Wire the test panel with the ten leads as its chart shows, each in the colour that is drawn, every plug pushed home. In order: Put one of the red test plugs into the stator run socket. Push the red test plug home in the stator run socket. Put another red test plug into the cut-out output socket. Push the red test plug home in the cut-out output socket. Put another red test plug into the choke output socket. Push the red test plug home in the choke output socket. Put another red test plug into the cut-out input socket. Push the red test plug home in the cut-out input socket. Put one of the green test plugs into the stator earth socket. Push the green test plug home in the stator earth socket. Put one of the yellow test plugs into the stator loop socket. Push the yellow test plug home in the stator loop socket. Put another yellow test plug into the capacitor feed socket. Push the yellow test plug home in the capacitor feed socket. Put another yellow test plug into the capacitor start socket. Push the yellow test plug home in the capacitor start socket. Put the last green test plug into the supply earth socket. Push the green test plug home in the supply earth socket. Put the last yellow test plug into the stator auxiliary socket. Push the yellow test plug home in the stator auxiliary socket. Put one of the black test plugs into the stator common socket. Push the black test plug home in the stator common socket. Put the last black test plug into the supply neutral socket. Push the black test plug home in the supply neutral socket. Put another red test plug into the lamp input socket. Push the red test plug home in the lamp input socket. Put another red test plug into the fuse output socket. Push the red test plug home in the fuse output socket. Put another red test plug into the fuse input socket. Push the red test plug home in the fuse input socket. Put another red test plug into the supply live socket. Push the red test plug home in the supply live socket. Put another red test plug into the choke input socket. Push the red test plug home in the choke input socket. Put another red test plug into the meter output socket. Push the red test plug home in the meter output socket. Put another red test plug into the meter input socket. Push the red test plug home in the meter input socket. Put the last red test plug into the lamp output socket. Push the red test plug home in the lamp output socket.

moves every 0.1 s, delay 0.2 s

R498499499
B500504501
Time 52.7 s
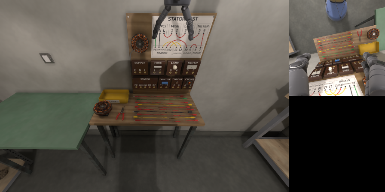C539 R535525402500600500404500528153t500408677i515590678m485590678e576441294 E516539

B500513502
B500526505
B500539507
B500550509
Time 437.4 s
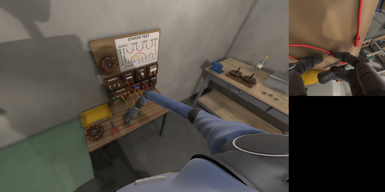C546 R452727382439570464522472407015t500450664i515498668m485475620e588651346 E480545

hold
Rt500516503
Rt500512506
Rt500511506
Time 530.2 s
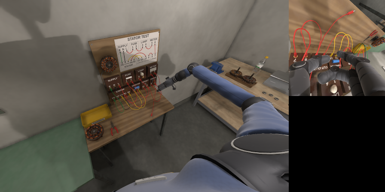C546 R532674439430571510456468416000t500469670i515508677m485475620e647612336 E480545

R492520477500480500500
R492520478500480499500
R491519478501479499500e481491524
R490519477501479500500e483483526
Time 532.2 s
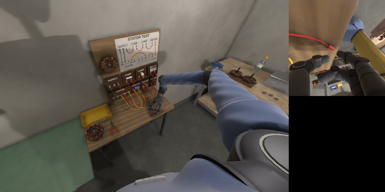C546 R521720403462571441563472427000t500469670i515508677m485475620e601592376 E480545

hold
hold
R499499498
R499500498
hold
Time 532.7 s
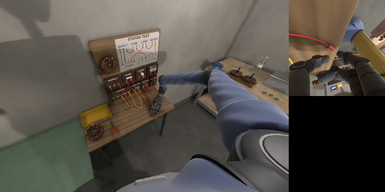C546 R521720404463571441563472427000t500469670i515508677m485475620e601593376 E480545

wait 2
Rt500494501i500492495
hold
Ri500493494
Rt500498500i500495495
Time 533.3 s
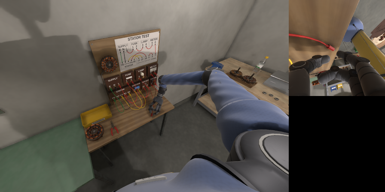C546 R520720403463571441563472427001t500468670i515507676m485475620e601593376 E480545

hold
hold
hold
hold
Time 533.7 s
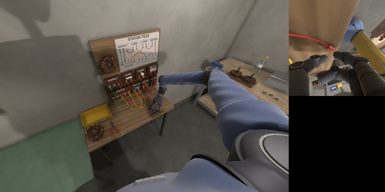C546 R520720403463571441563472427001t500463671i515498669m485475620e601593376 E480545

hold
R497507498499499501500
R496515498
R496517498499499500500
R498512499
R499506498
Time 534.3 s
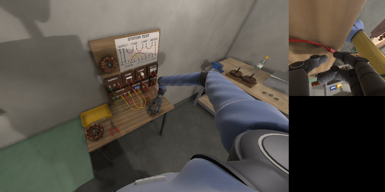C546 R520726403463570439564472428001t500463671i515498669m485475620e596596377 E480545

hold
Rt500502497
hold
Rt500501498
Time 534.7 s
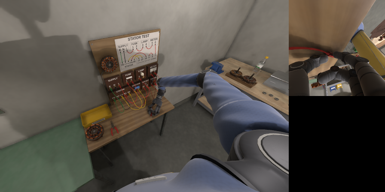C546 R519727403463570439564472428001t500463670i515498669m485475620e595597377 E480545

Rt500514498
Rt500515502
Rt500515502i500500501
Rt500515501
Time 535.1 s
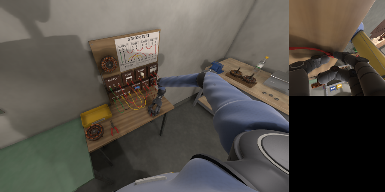C546 R519728403463570439564472428000t500472667i515498669m485475620e595597377 E480545

Rt500518497i500497499
Rt500522492i500493496
Rt500523490i500488492
Rt500523490i500483490
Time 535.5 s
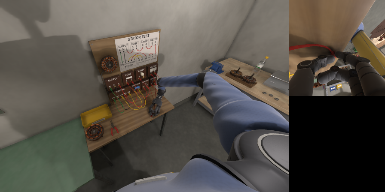C546 R519727403463570439564472428000t500484671i515504672m485475620e595597377 E480545

Rt500522490i500483490
Rt500520490
hold
hold
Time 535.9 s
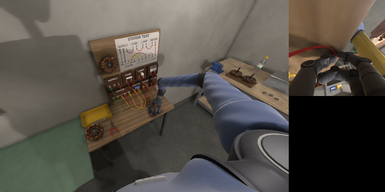C546 R519727403463570439564472428000t500489672i515509673m485475620e595597377 E480545

R499497498
hold
R499496499
R500496499
R500496499
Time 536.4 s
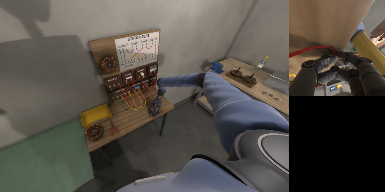C546 R519727403463570439564472428000t500490673i515510673m485475620e595597377 E480545

R500496498
R499493498
R499491498
hold
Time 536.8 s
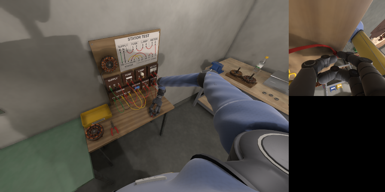C546 R519726403463570439564472428000t500490673i515510673m485475620e596596377 E480545

R500496498
hold
hold
hold
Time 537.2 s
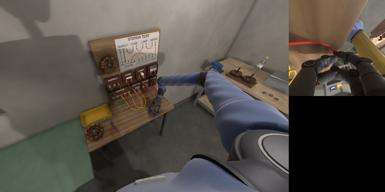C546 R519724403463570439564472428000t500490673i515510673m485475620e597595377 E480545

R499488499499503499500
R500478499499506498500
R501475501497511496500
R502477504495514495500
R501479507494517495500
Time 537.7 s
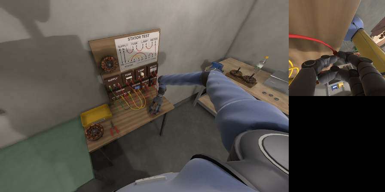C546 R520719403461570441559469425000t500490673i515510673m485475620e604593375 E480545

R501481508493518495500
R502482507493518495500
R502482508493517495500
R502481508494517495500
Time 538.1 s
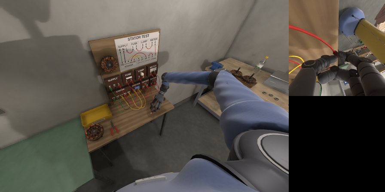C546 R520712407453569445539460417000t500490673i515510673m485475620e610593373 E480545

R501481508493518495500
R502482508493518495500
R501482509493518496500
R502482509493518497500
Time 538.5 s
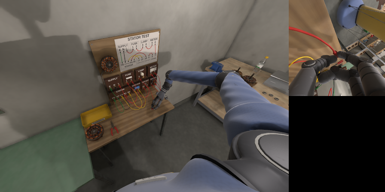C546 R521704411445568451513449415000t500490673i515510673m485475620e619593368 E480545

R502482508492518498500
R502481508492518499500
R501482508492518500500
R502482508492518500500
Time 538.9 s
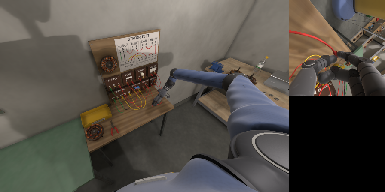C546 R521697416437566459489440421000t500490673i515510673m485475620e627594362 E480545

R502481508492518500500
R502481508492518500500
R501482508491518501500
R502482508491518501500e517501485
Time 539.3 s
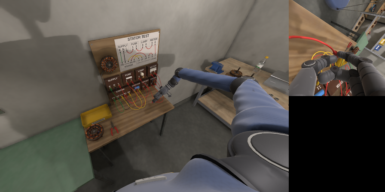C546 R522690420429563469469432434000t500490673i515510673m485475620e635595356 E480545

R502482508492518501500
R502481508493518502500
R501482507493518504500
R502482507493518505500
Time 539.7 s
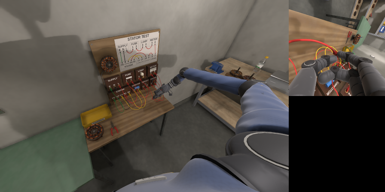C546 R522683425422559481454424453000t500490673i515510673m485475620e643595349 E480545

R501482507493518505500
R501482508493518506500
R501482508494518506500
R501482509494518506500
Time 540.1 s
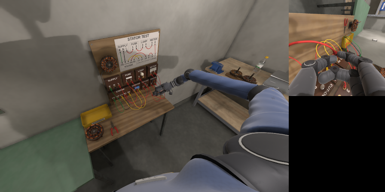C546 R523675429416554495449418475000t500490673i515510673m485475620e651596340 E480545

R498482512494518506500
R494484517494518506500
R490485523494517505500
R485488529495513504500
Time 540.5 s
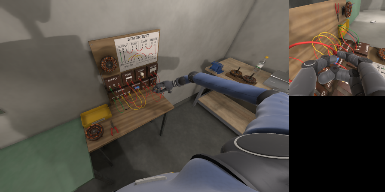C546 R523667435413547515452412499000t500490673i515510673m485475620e657598332 E480545

R482493533497510503500
R480496533499507503500e478515518
R480498531500505502500
R481497530500504501500
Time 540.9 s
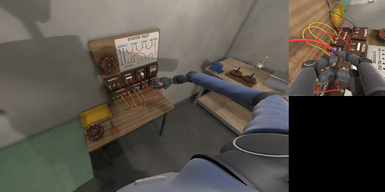C546 R518664447414544526458410512000t500490673i515510673m485475620e653602335 E480545

R481498528500504501500
R483498525500504501500
R486498521500503500500
R490498514500502500500
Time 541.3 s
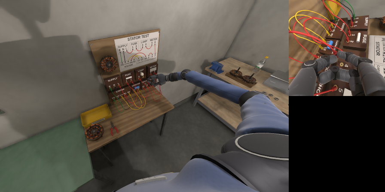C546 R510664462415542531461409516000t500490673i515510673m485475620e641609343 E480545

R493498508
R497498503500501500500
hold
hold
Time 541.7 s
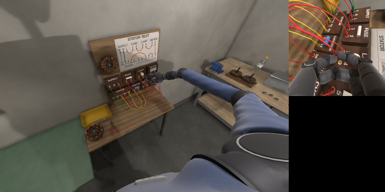C546 R506664467415541533462409517000t500490673i515510673m485475620e638610346 E480545

R499498498
hold
hold
hold
hold
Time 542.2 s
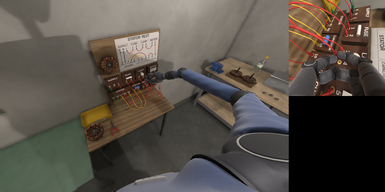C546 R506664468415541533462409517000t500490673i515510673m485475620e637610346 E480545

hold
hold
R500498499
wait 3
R500499506
R500500513499499499500
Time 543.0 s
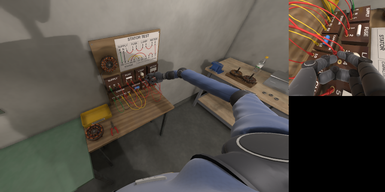C546 R506664468415541533462409517000t500490673i515510673m485475620e637610346 E480545

R498500515
R496499513499499499500
R496499509
R496497507
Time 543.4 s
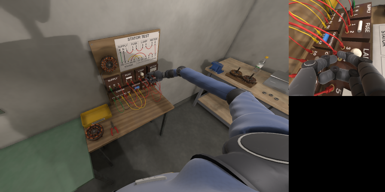C546 R506664473415542532462409518000t500490673i515510673m485475620e634610350 E480545

R496497505
R496498504
R497498504
R497497504
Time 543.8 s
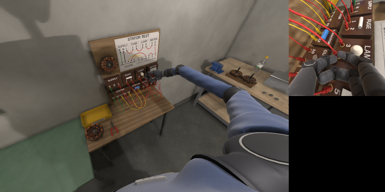C546 R504664477415543531461410518000t500490673i515510673m485475620e629610353 E480545

R497497503
R498498502
hold
hold
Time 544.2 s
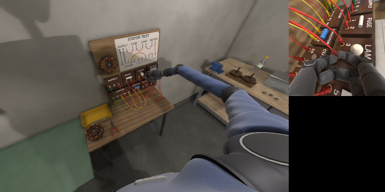C546 R504664478415543531461410518000t500490673i515509673m485475620e628610354 E480545

Rt500499498i500486493
Rt500487500i500511503
Ri500516506
Rt500488499i500519506
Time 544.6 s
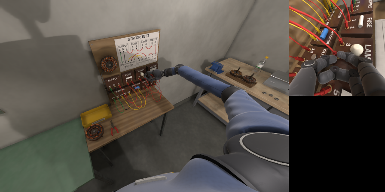C546 R504664478415543531461410518000t500488673i515508673m485475620e628610354 E480545

Rt500488499i500506504
Rt500496498i500497502
Ri500490501
Rt500503499i500488499
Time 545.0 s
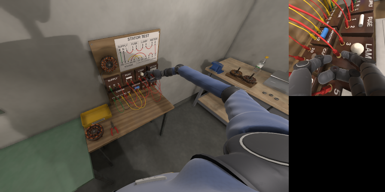C546 R504664478415543531461410518004t500472672i515522679m485475620e628610354 E480545

Ri500491497
Rt500502499i500499498
Ri500504499
Ri500507500
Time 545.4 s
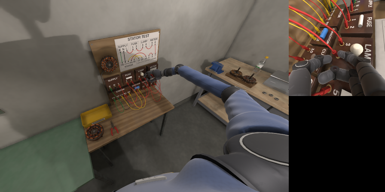C546 R504664478415543531461410518000t500474670i515511678m485475620e628610354 E480545

Rt500501500i500504501
Rt500501500i500501501
Ri500499501
R501497495i500498500
R503497491500501500500
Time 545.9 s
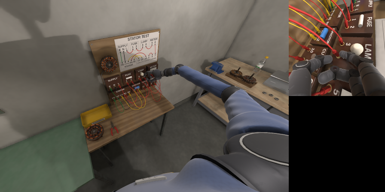C546 R504664478415543531461410518000t500476670i515516678m485475620e628610354 E480545

R504498487500502500500
R502500485499503500500
R498502488
R495502492
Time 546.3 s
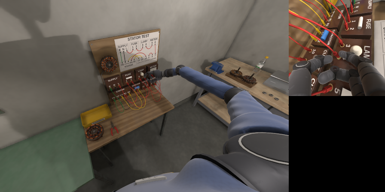C546 R505664475416543533461410519000t500476670i515515678m485475620e631610351 E480545

hold
hold
R499498498
hold
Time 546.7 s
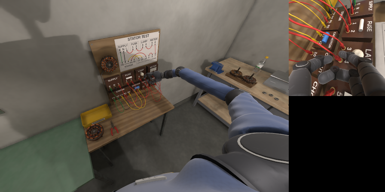C546 R504665473416543534462410520000t500476670i515515678m485475620e633612350 E480545

hold
hold
hold
Rt500513499i500486493
hold
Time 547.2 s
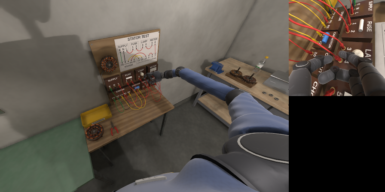C546 R504665473416543533462410520000t500476670i515515678m485475620e633612350 E480545

Ri500488494
Rt500506498i500493496
Rt500509495i500489494
Ri500485491
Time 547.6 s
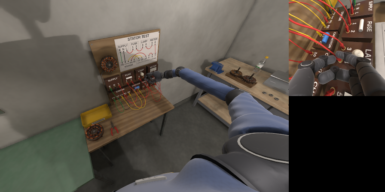C546 R504665473416543533462410520000t500486669i515505673m485475620e633612350 E480545

Rt500509495i500483490
Rt500509495i500483490
hold
Rt500509494
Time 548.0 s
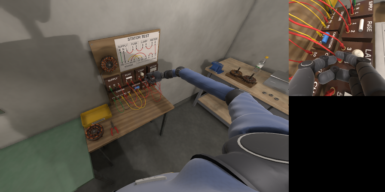C546 R504665473416543533462410520000t500488668i515504672m485475620e633612350 E480545

hold
hold
R498499501500500499500
R497499504
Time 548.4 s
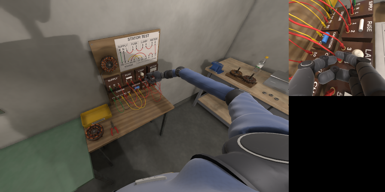C546 R504665473416543534462410520000t500488667i515504672m485475620e633612350 E480545

R496498505
R495498506
R495497508501501500500t500504500i500494498
R495497508t500508499i500492498
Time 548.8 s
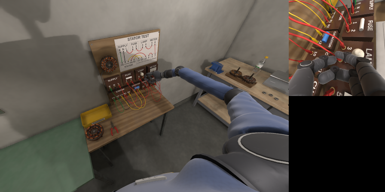C546 R503665474417544533461410520000t500487667i515503671m485475620e631611351 E480545

R495498508t500511497i500490497
R493499507t500515494i500489496
R493500507t500518491i500487495
R492500507t500520490i500486493e494499505
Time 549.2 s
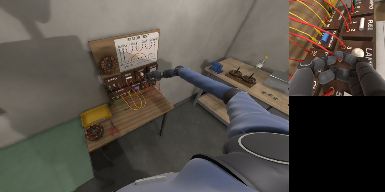C546 R503665476417544533461410520000t500487668i515502672m485475620e629612353 E480545

R495498505
R496497506t500503500i500495497
R497497504t500505497i500492495
R497497502t500507495i500489493
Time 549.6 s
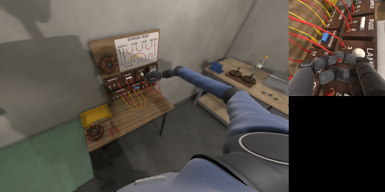C546 R503666476417544533460410520000t500488668i515503672m485475620e629611353 E480545

R498498501i500487492
R499498500t500510494i500485492
Rt500512493i500485493
hold
